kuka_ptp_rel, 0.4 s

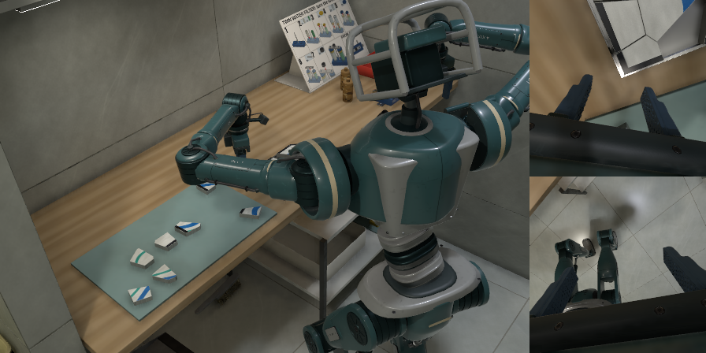R joints 147 65 -114 129 -55 99 -119, 293 -253 265, 0 0 -100, 0 -100 0, 110. L joints 81 45 -82 88 -97 91 -57, 517 244 59, 0 0 -100, -99 17 0, 63. Torso joints 363. Base. Camera -832 646 1033, 76 -27 -59, -37 -93 -6

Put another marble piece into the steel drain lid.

L: PTP_REL {A1 -1.02, A2 10.06, A3 0.10, A4 -1.24, A5 0.61, A6 -1.69, A7 -37.08}
